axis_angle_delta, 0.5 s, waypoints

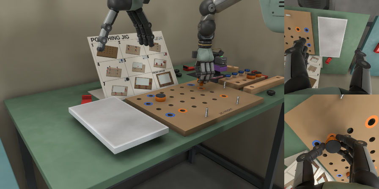R 514 -179 71, 1 0 -100, -94 34 -1, 37, tips 0 -25 144, 23 19 145, 0 31 147, -23 20 145. L 379 332 300, -1 0 -100, 0 100 0, 126, tips 0 76 145, 23 -74 147, 0 -74 147, -23 -74 147. Base. Camera -186 701 405, 74 -56 -36, -60 -80 0

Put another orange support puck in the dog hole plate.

right position: 0.0 -0.4 -0.6; rotation: -0.79 0.62 -0.01 0.6; gripper: 2.2; thumb: 0.0 1.7 -0.6; index: 0.0 -0.5 -0.1; middle: 0.0 -2.1 -0.6; ring: 0.0 -0.4 -0.1
base: 0.0 0.0 0.0
